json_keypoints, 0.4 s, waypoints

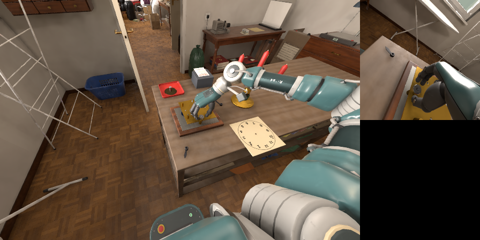R 447 -257 933, 0 0 -100, 17 99 0, 32, tips 15 23 124, 24 71 125, 6 71 125, -10 40 63, -22 40 57. Base. Head -20 50. Camera 125 -31 1356, 60 -22 -77, -34 -94 0
{"arm": {"points": [446.2, -257.0, 1052.6, 442.2, -282.5, 932.5, 451.0, -230.9, 932.7], "thumb": [14.7, 23.2, 124.0], "index": [23.5, 70.6, 125.3], "middle": [6.4, 70.7, 124.8], "ring": [-10.0, 40.3, 63.3], "little": [-22.0, 40.2, 56.9]}, "base": [0.0, 0.0, 0.000], "head": [-0.348, 0.874]}

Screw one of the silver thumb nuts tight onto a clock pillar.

{"arm": {"points": [446.7, -256.2, 1055.1, 456.9, -280.8, 935.1, 436.6, -232.5, 935.0], "thumb": [15.0, 23.7, 124.1], "index": [23.3, 70.3, 125.3], "middle": [6.4, 70.9, 124.8], "ring": [-10.0, 40.4, 65.4], "little": [-20.9, 39.9, 59.1]}, "base": [-0.1, 0.0, 0.000]}
